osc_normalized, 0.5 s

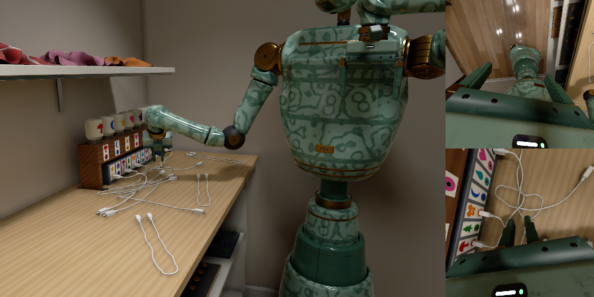R 232 -640 66, -35 -35 -87, -71 71 0, 21. L 295 141 358, 0 0 -100, 0 -100 0, 110. Base. Camera 1195 317 412, -81 -54 -22, -56 83 0

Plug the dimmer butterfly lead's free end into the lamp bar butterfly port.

[-0.009, 0.063, -0.085, 0.001, -0.006, -0.573, 0.62, 0.000, 0.000, 0.000, 0.000, 0.000, 0.000, -1.00, 0.000, 0.000, 0.000]
